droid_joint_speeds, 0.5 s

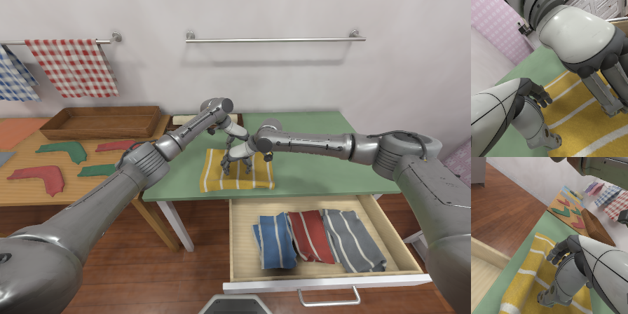R joints 66 41 -75 100 85 -46 -19, 608 -9 850, 0 0 -100, 7 100 0, 66, tips 12 10 134, 25 92 135, 7 92 135, -12 93 131. L joints 64 14 -42 55 81 -75 -56, 732 -16 851, 0 0 -100, 6 100 0, 66, tips 12 -10 134, 25 -92 135, 7 -92 135, -12 -93 132. Torso joints 726. Base. Head 0 46. Camera 138 -1 1426, 69 0 -72, 0 -100 0

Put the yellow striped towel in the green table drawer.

[-0.04, -0.06, 0.00, -0.14, 0.04, 0.02, -0.12, 0.36, 0.000, 0.000, 0.000, 0.000, 0.000, 0.000, 0.000, 0.000, 0.000, 0.000, 0.000, 0.000, -0.02, -0.02, 0.00, -0.05, -0.01, 0.04, -0.05, 0.36, 0.000, 0.000, 0.000, 0.000, 0.000, 0.000, 0.000, 0.000, 0.000, 0.000, 0.000, 0.000, 0.000, 0.000, 0.000, 0.000, 0.00, 0.00]
